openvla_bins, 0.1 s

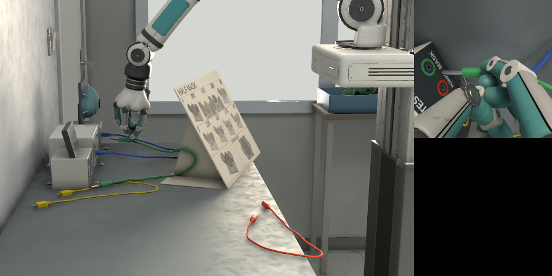R -237 -4 2019, -18 95 27, 31 31 -90, 18, tips 0 32 92, 11 -6 148, 5 10 147, 7 -5 125, 18 3 107. Base. Camera 515, 1 -98 -22

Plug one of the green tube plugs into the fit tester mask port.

124 132 133 128 127 128 29 128 128 128 128 128 128 128 128 128 128 128 128 128 128 128 128 128 128
